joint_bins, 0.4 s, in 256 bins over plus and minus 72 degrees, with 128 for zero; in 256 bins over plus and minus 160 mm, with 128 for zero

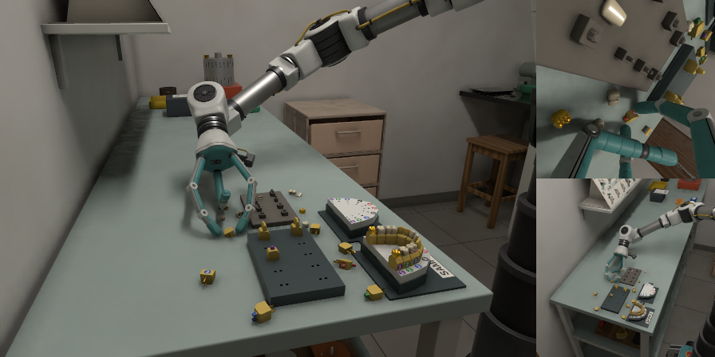R joints 62 41 -91 66 -39 57 79, 585 -48 3, -6 81 -59, -4 59 81, 49, tips 0 53 154, 17 10 199, -17 10 199. Torso joints 402. Base. Camera 606 518 311, -15 -92 -36, -99 16 -1

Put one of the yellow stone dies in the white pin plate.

128 128 128 128 128 128 128 60 128 128 128 124 126 128 132 126 128 128 128 128 128
